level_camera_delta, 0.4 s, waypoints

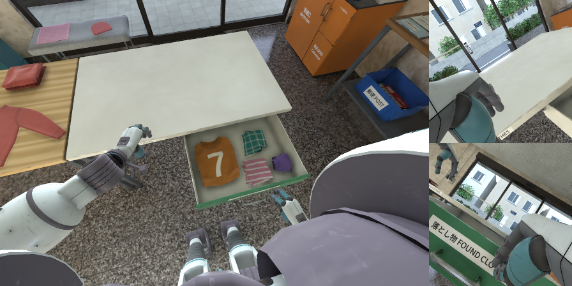R 266 767 107, -28 74 61, -32 -67 67, 0, tips 21 50 153, 31 65 155, 6 63 154. L -282 621 298, 6 96 28, 7 28 -96, 56, tips 21 -20 153, 30 -96 155, 6 -97 154. Base. Head -15 64. Camera 1512, 0 90 44, 100 0 0

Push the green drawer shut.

R496500511500500500500t501502499i500498499m500500500 L500500500500500500501t500500500i500499500m500500499 E501500
